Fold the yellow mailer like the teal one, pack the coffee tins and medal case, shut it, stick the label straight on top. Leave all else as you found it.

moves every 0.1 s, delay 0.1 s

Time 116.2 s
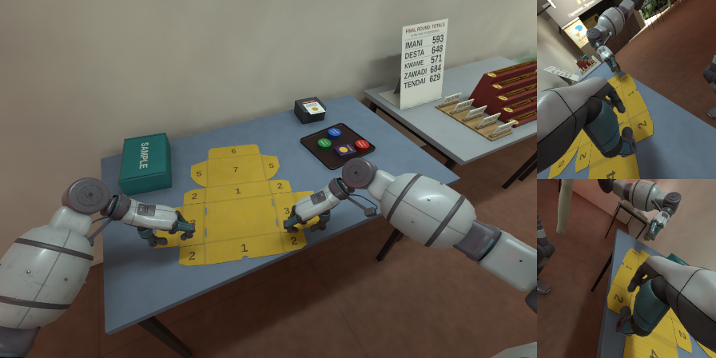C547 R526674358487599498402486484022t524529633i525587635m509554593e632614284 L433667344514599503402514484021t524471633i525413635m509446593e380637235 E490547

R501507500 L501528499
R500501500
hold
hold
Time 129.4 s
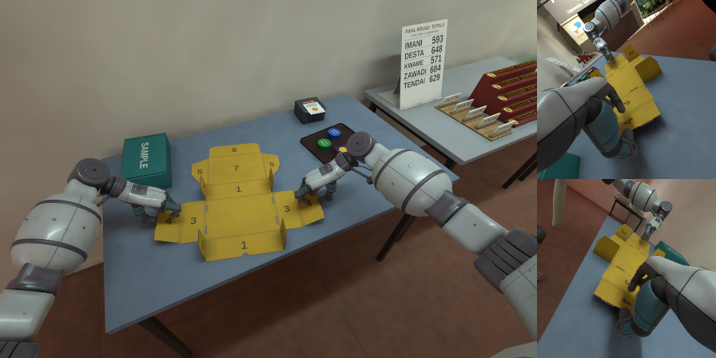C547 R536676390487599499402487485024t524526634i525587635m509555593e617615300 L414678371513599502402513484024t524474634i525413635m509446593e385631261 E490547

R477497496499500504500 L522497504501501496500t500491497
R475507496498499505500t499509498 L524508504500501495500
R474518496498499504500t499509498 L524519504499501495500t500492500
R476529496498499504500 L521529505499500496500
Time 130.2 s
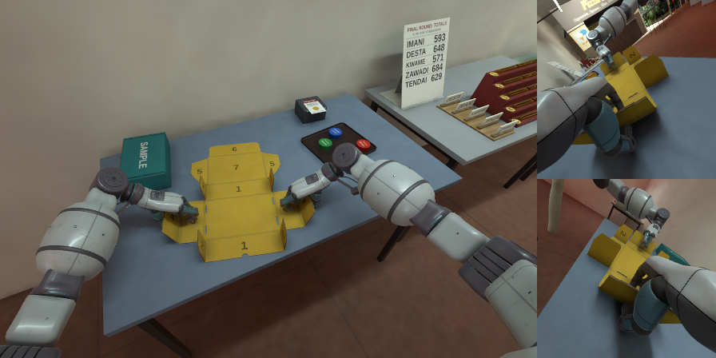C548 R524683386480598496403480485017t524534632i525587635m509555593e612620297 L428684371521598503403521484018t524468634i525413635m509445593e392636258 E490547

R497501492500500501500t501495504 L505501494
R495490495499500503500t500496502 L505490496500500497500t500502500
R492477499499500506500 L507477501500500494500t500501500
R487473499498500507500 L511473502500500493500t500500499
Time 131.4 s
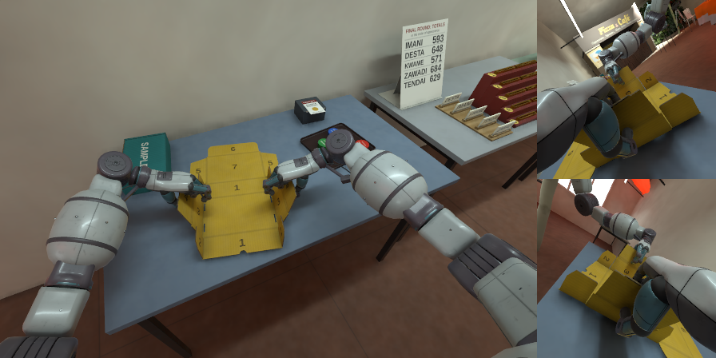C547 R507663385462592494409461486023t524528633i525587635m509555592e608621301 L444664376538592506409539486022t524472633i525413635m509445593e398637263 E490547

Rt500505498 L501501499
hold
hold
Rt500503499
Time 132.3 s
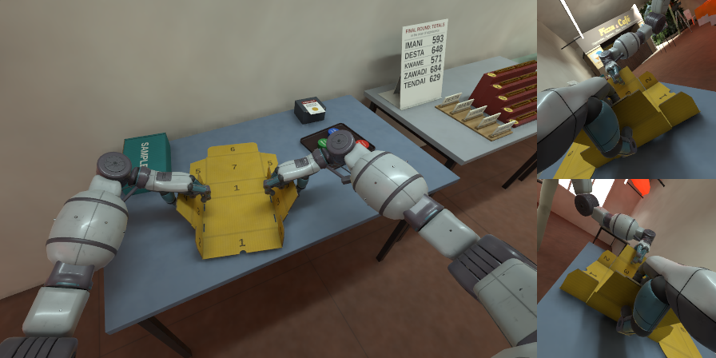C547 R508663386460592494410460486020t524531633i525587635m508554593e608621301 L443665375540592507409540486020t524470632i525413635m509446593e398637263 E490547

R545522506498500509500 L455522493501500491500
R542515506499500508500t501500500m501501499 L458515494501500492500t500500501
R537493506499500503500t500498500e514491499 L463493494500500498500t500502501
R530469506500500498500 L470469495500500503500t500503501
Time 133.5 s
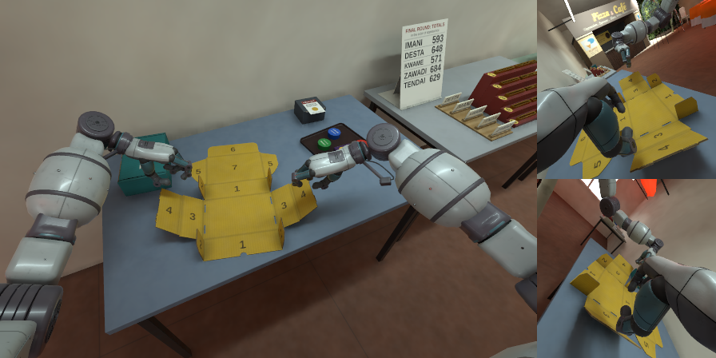C547 R528648382460590516409463481021t524530633i525587635m509554593e630614287 L428649386528596494405527484020t524471634i525413635m509446593e391621281 E490547

R486502478517504496500 L528511537492501516500
R486505478517503496500 L526510534493502514500
R486506479517503496500 L516505520496501509500
R487508479517504495500
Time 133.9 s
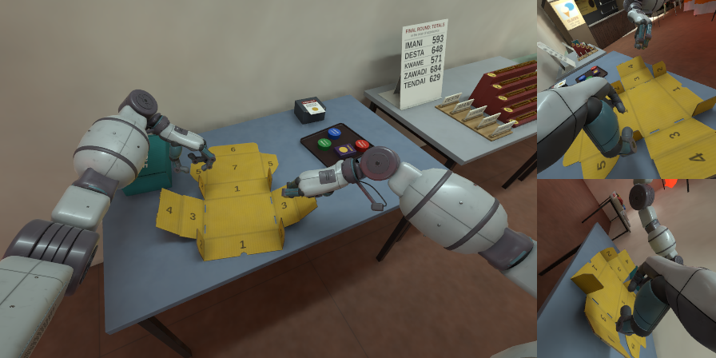C547 R521649372469584544405476479021t524530633i525587635m509554593e637614276 L440653402505598479401502485020t524471634i525413635m509446593e404607302 E490547

R486508477517504495500 L499501499
R484507477517503496500
R485508478517503496500
R486510480517504495500
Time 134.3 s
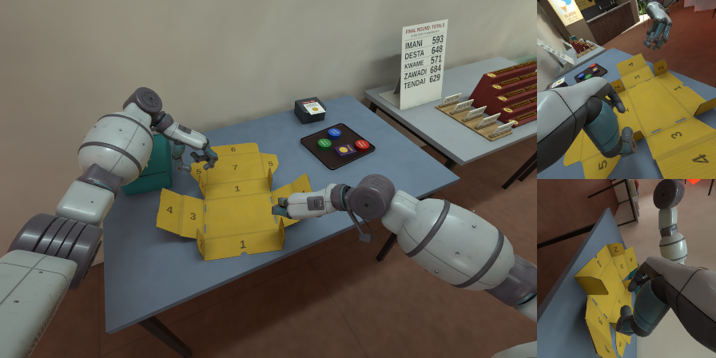C547 R516651365478572566403489480021t524530633i525587635m509554593e640617266 L441653403503598479401500484020t524471634i525413635m509446593e407606305 E490547

R487509480517504495500
R488507482515504495500
R493504489509502497500 L499500499
R497502496503501499500
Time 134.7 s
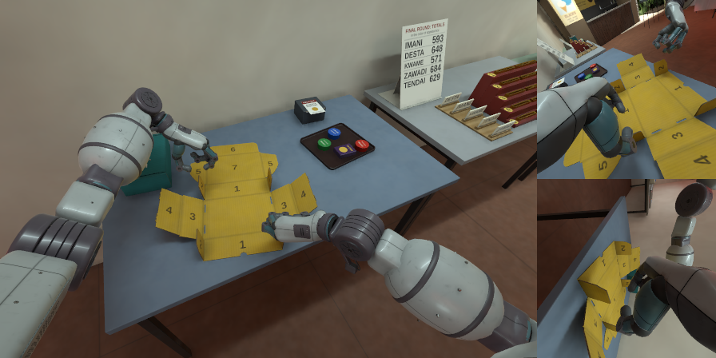C547 R511654357487557581401499484021t524530633i525587635m509555593e633628251 L441654403504598480401500484020t524471634i525413635m509446593e406606305 E490547

hold
hold
hold
hold
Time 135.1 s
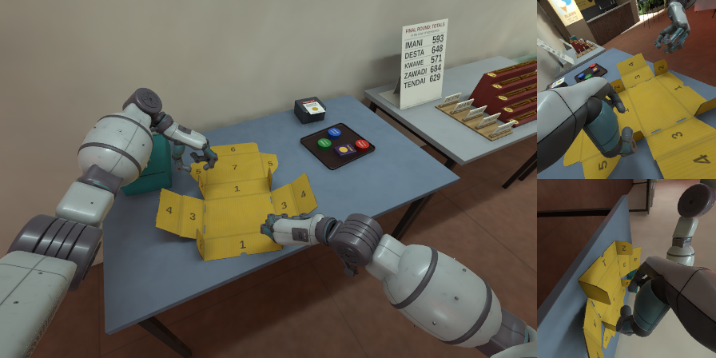C547 R511654357487556582401500485021t524530633i525587635m509555593e631630249 L440654403504598480401500484020t524471634i525413635m509446593e406606304 E490547

hold
L500500498
L500500499
hold
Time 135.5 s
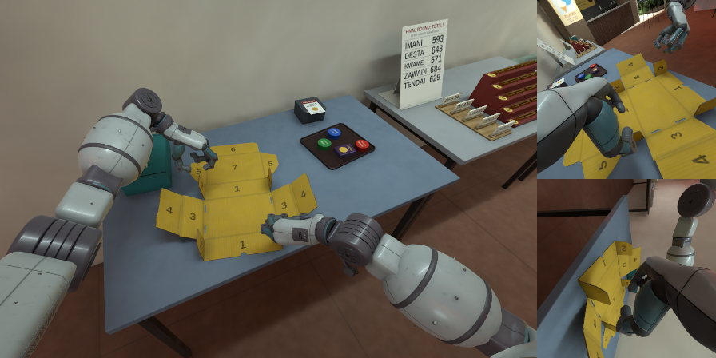C547 R511654357487556582401500485021t524530633i525587635m509555593e631630249 L441654402503598480401500484020t524471634i525413635m509446593e406606304 E490547

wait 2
Lt500501501i500498503m500500501
Lt501508510i499488513m499498516
Lt501524519i501473519m498481543
Lt500532518i503464514m497444557
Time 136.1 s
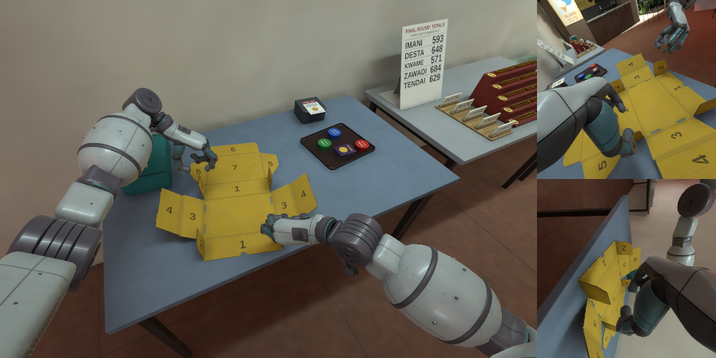C547 R511654357487556582401500485021t524530633i525587635m509555593e631630249 L440654402504598480401500484029t525475639i524405644m508446602e406606304 E490547

Lt500535508i506471505m498429544
Lt497522500m499443519
Lm500472502
Lm500490500
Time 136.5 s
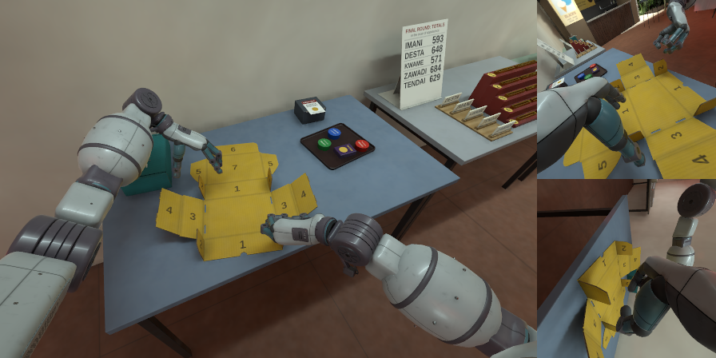C547 R511654357487556582401500485021t524530633i525587635m509555593e631630249 L440654402504598480401500484118t523512653i530371654m505376655e406606304 E490547

hold
hold
Rt500498502i500502503m500500501 Lt499500500
Rt500491511i499511513m499502516
Rt501476519i501527519m498519543
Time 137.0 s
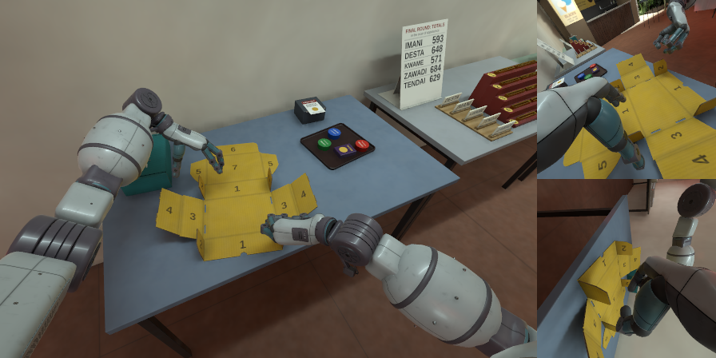C547 R511654357487556582401500485022t524529634i525589637m509554593e631630249 L440654402504598480401500484119t522514652i530371654m505370655e406606304 E490547

Rt500468518i503536514m497556557
Rt500466508i506530505m498570544
Rt497478501m499557520
Rm500528502
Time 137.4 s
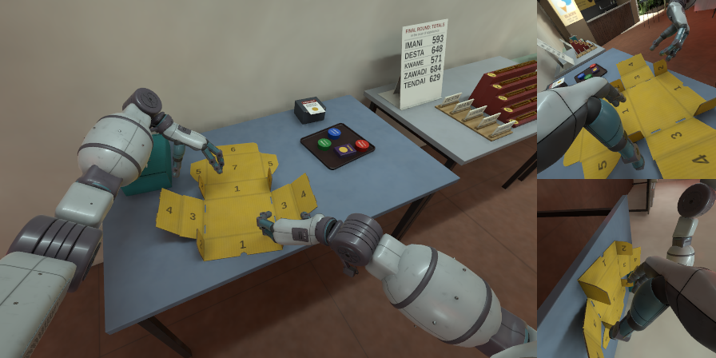C547 R511654357487556582401500485107t525493653i529628654m506612654e631630249 L440654402504598480401500484119t522514652i530371654m505370655e406606304 E490547

Rt497496499m500510499
hold
Rm500502500
Ri500498501m500499500
R500504501t500504501i500491501m500495500 L499504500t500497501i500503501m500504500
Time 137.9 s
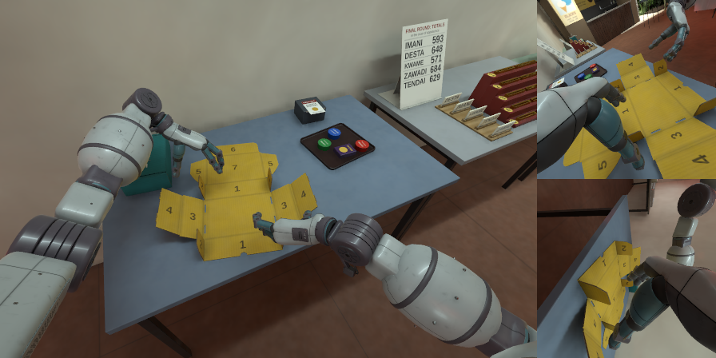C547 R511654357487556582401500485119t521486652i530630653m506630654e631630249 L440654402504598480401500484119t522514652i530371654m505370655e406606304 E490547

R499510501t500507501i500488501m500491500 L499511501t500493501i500507501m500507500
R499514501t500510501i500487500m500489500 L499516501t500490501i500510501m500510500
R499515501t500511501i500490500m500489501 L499516502t500489501i500510500m500511500
R499514501t500511500i500490500m500489500 L499515502t500490500i500510500m500511500
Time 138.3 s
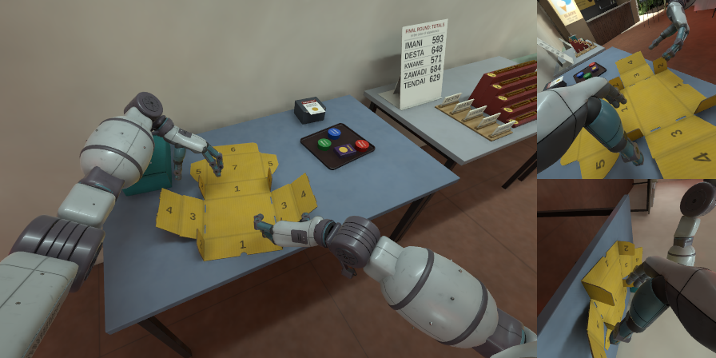C547 R510658357487556582401500485107t521493653i530618654m506622654e631631248 L440658403504598479401500484109t522507653i530378655m505376655e407606304 E490547

R499514501t500511500i500494500m500489500 L499516501t500489500i500510500m500511500
R499515501t500511500i500495500m500495500 L499517501t500490500i500511500m500511500
R498514501t500505500i500496500m500495500 L498516501t500497500i500502500m500501500
R498514502t500504500i500497500m500496500 L498515502t500487500i500508500m500505499
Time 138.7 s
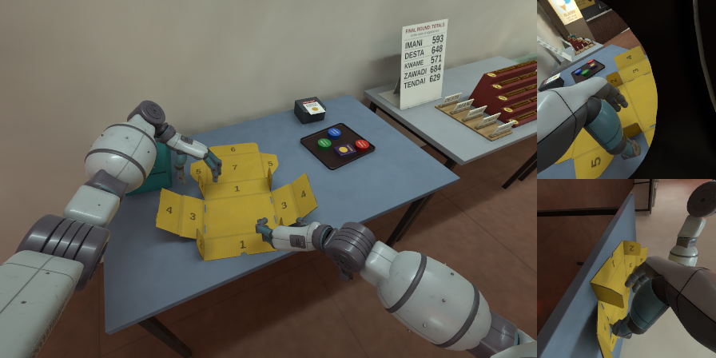C547 R510664358487556582401500485082t521506653i530608654m506609654e630632248 L440665403504598479401500484083t522494653i530391655m506390655e409607305 E490547

R498514502t500506500i500495500 L498516502t500499500i500501500m500502500
R499511501t500501500i500499500m500499500 L499512501t500499500i500501500m500502500
Rt500503500i500498500m500499500 Lt500489499i500508499m500506499
Rt500499500i500502500 Lt500501500i500500499m500501500
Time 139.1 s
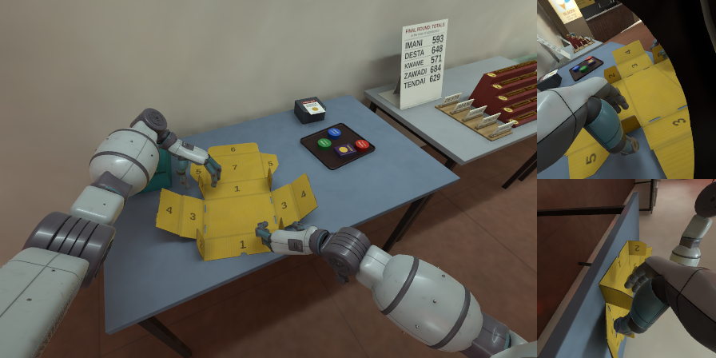C547 R509670358487556582401500485073t521511653i530604654m506606654e628633248 L439671404504598479401500484072t522488654i530395655m506393654e411606306 E490547

Rt500501500i500498500m500498500 Lm500501500
Rt500504500i500494500m500495500 Lt500503500i500499500m500502501
Rt500508500i500490500m500492500 Lt500496499i500505500m500507500
Rt500511500i500489500m500489500 Lt500491500i500510501m500510500
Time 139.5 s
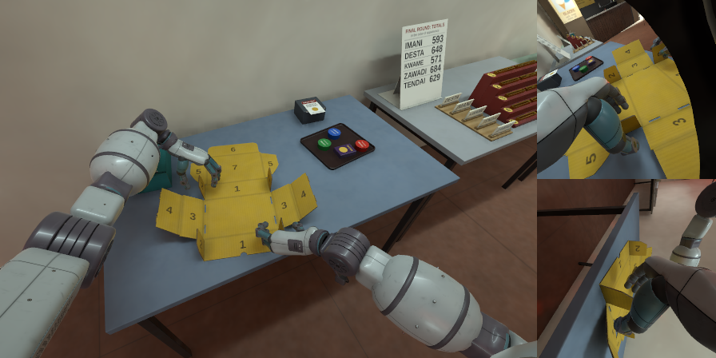C547 R509670358487556582401500485070t522513653i530602654m506604654e628633248 L439671404504598480401500484072t522488654i530396654m506396654e411606306 E490547

Rt500511500i500489500m500489500 Lt500489500i500511501m500511500
Rt500510500i500489500m500489500 Lt500489500i500511500m500511500
Rt500509500i500489500m500489500 Lt500490500i500511500m500512500
Rt500509500i500495500m500494500 Lt500491500m500511500
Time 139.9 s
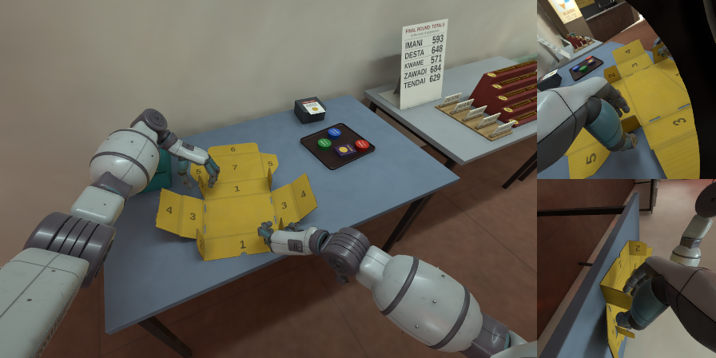C547 R509670358487556582401500485044t522525653i530588655m506590655e628633248 L439671404504598480401500484048t522477653i530408655m506408655e411606306 E490547

Rt500504500i500496500m500495500 Lt500491500i500505500m500505500
Rt500504500i500498500m500496500 Lt500497500i500505500m500504500
Rt500500499i500499500m500499500 Lt499497500
Rt500508498i500495499m500497499 Lt500498499i500503499
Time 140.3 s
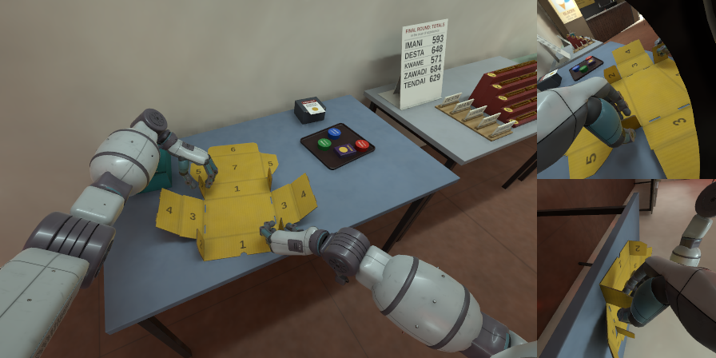C547 R509670358487556582401500485031t522532653i530582655m506583655e628633248 L439671404504598480401500484030t522467653i530416655m506418655e411606306 E490547

Rt500501500i500499500m500499500 Lt500491498i500507498m500504499
Rt500502500i500498500 Lt500500499i500501500m500500499
Rt500507498i500495498m500497499 Lt500497500i500503500m500501500
Rt500500501i500501500m500500501 Lt500503501i500497501m500498500
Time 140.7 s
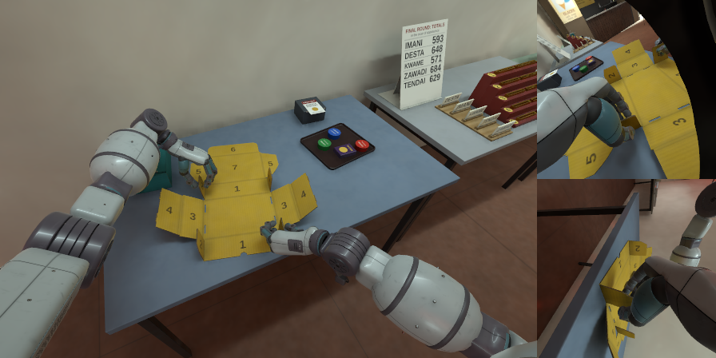C547 R509670358487556582401500485025t522535653i530579654m506581654e628633248 L439671404504598480401500484019t522462652i530423654m506421654e411606306 E490547

Rt500502500i500499500m500499500 Li500500501m500501500
Rt501509498i500495499m500497499 Lt500498500i500503500m500504500
Rt500500501i500499501m500497500 Lt500496500i500505500
Rt499501501i500498501m500495500 Li500506500m500504501
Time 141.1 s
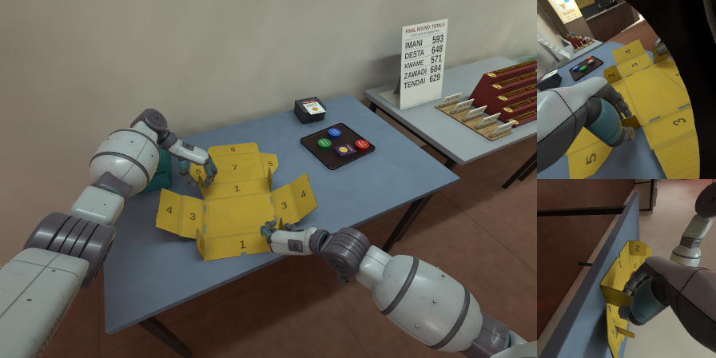C547 R509670358487556582401500485018t522539652i530577654m506579654e628633248 L439671404504598480401500484021t522464653i530422655m506421654e411606306 E490547

Rt499499502i500499502 Lt500497500i500505500m500504500
Rt500503500i500495500m500495500 Lt500497500i500505500m500505500
Rt500505500i500494500m500495500 Li500506500m500506500
Rt500505500i500493500m500495500 Lt499497500i500505500m500505500
